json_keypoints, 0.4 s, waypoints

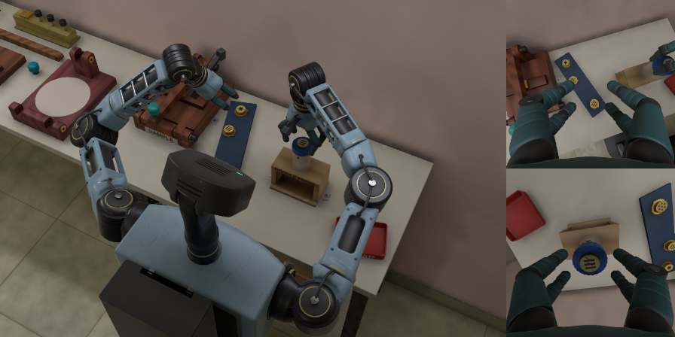R 528 0 206, 0 -1 -100, 14 99 -1, 62, tips 19 -39 131, 19 39 131, -19 39 131, -19 -39 131. L 508 225 286, 50 -18 -85, -32 -95 1, 44, tips 19 30 131, 19 -30 131, -19 -30 131, -19 30 131. Base. Camera -400 -366 1399, 53 29 -80, 47 -88 -1
{"right": {"points": [527.7, 0.8, 326.2, 522.2, -40.8, 206.6, 533.8, 40.5, 205.9], "thumb": [18.6, -39.0, 131.3], "index": [18.6, 39.3, 131.4], "middle": [-18.6, 39.2, 131.4], "ring": [-18.6, -39.2, 131.4]}, "left": {"points": [448.1, 247.0, 388.0, 497.7, 195.1, 286.7, 518.0, 255.7, 285.7], "thumb": [18.6, 30.3, 130.8], "index": [18.6, -29.8, 130.6], "middle": [-18.6, -29.8, 130.6], "ring": [-18.6, 30.1, 130.7]}, "base": [0.0, 0.0, 0.000]}

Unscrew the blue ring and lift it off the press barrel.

{"right": {"points": [528.1, 0.3, 308.0, 517.1, -39.4, 188.0, 539.2, 39.9, 188.0], "thumb": [18.6, -38.9, 131.2], "index": [18.6, 40.1, 131.4], "middle": [-18.6, 40.1, 131.4], "ring": [-18.6, -40.1, 131.4]}, "left": {"points": [451.7, 246.2, 384.1, 500.2, 195.5, 281.6, 520.7, 256.6, 281.3], "thumb": [18.6, 30.5, 130.6], "index": [18.6, -30.2, 130.7], "middle": [-18.6, -30.2, 130.7], "ring": [-18.6, 30.2, 130.7]}}
